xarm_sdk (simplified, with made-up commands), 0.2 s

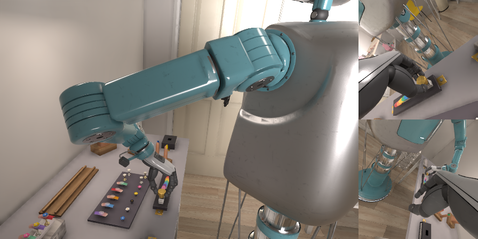R 423 -186 265, 0 0 -100, -51 86 0, 10, tips 15 29 124, 15 65 125, 6 43 74. L 271 263 59, 0 0 -100, 61 80 0, 18, tips 15 -30 124, 24 -63 126, 6 -63 125. Base. Camera -216 610 532, 73 -59 -35, -61 -79 7
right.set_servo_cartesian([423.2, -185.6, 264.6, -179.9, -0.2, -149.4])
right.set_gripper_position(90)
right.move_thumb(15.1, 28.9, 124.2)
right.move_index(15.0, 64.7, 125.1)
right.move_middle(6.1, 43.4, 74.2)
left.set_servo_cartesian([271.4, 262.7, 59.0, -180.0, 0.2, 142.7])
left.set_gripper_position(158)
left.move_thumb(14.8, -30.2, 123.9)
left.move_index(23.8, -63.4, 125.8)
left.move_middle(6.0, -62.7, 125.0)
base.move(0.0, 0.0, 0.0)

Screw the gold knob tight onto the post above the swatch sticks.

right.set_servo_cartesian([423.2, -185.7, 264.6, -179.9, -0.2, -149.4])
right.move_thumb(14.6, 28.8, 124.3)
right.move_index(14.6, 65.3, 125.2)
right.move_middle(6.1, 43.4, 73.5)
left.set_servo_cartesian([271.5, 262.6, 59.2, -180.0, 0.2, 142.7])
left.set_gripper_position(26)
left.move_thumb(17.9, -56.9, 113.0)
left.move_index(21.2, -47.4, 119.8)
left.move_middle(6.0, -48.8, 119.1)
base.move(0.0, -0.1, 0.0)
